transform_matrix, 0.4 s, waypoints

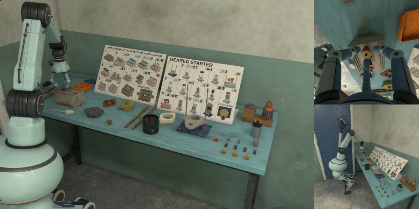R 404 207 99, 0 -1 -100, 74 -67 0, 36, tips 0 -26 146, 22 13 146, -23 13 146. Base. Camera -837 -961 783, 81 38 -44, 43 -90 1
matrix: 0.670 0.742 -0.004 0.404 0.742 -0.670 -0.008 0.207 -0.008 0.003 -1.000 0.099; gripper: 0.036; thumb: 0.000 -0.026 0.146; index: 0.022 0.013 0.146; middle: -0.023 0.013 0.146
base: 0.000 0.000 0.000

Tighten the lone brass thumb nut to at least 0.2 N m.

matrix: -0.191 0.982 -0.005 0.404 0.982 0.191 -0.004 0.206 -0.003 -0.005 -1.000 0.099
